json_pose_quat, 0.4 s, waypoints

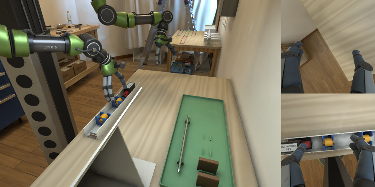R 267 -130 82, 25 -17 -95, -45 -89 5, 114, tips 0 -66 146, 12 65 147, -12 65 147. L 562 232 104, 29 -9 -95, -84 -49 -22, 126, tips 0 75 145, 12 -74 147, -12 -74 147. Base. Camera 324 -798 454, 6 86 -50, 100 -8 -2
{"right": {"position": [0.267, -0.130, 0.082], "rotation": [0.057, 0.963, -0.223, 0.142], "gripper": 0.114, "thumb": [0.000, -0.066, 0.146], "index": [0.012, 0.065, 0.147], "middle": [-0.012, 0.065, 0.147]}, "left": {"position": [0.562, 0.232, 0.104], "rotation": [0.037, -0.850, 0.503, -0.151], "gripper": 0.126, "thumb": [0.000, 0.075, 0.145], "index": [0.012, -0.074, 0.147], "middle": [-0.012, -0.074, 0.147]}, "base": [0.000, 0.000, 0.000]}

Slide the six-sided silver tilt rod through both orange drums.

{"right": {"position": [0.326, -0.150, 0.099], "rotation": [0.098, 0.975, -0.128, 0.153], "gripper": 0.081, "thumb": [0.000, -0.048, 0.145], "index": [0.012, 0.048, 0.147], "middle": [-0.012, 0.048, 0.147]}, "left": {"rotation": [0.037, -0.850, 0.503, -0.152]}}
